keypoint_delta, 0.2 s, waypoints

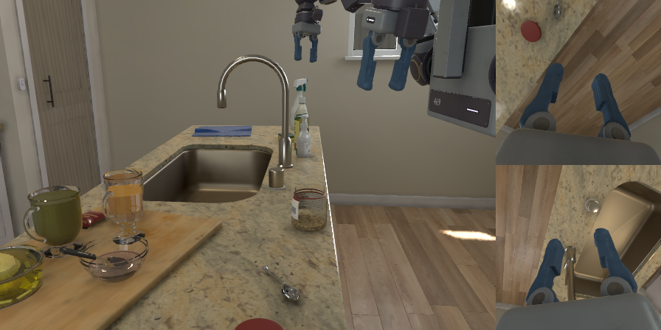R 168 13 1265, -3 98 -19, -88 -12 -46, 37. L 187 39 600, -11 98 16, 95 5 31, 35. Base. Camera 409, 0 26 97, 100 1 0

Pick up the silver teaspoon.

R473533471504482432509489471 L478561498478490527501491533 B500500500
